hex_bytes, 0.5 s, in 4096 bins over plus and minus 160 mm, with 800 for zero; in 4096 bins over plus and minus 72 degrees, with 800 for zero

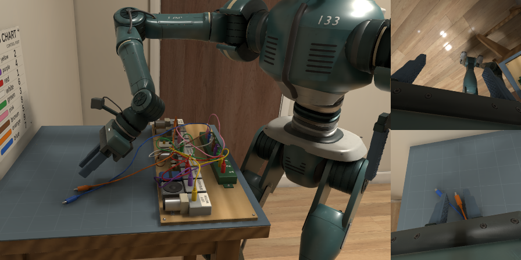R -237 384 679, -68 71 -20, -29 0 96, 29. L 309 217 373, 0 100 0, -72 0 69, 110. Base. Camera 444, 2 37 93, 100 -5 0

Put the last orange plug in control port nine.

6F37FB9207F580180BC2F800800800800800800000800800800
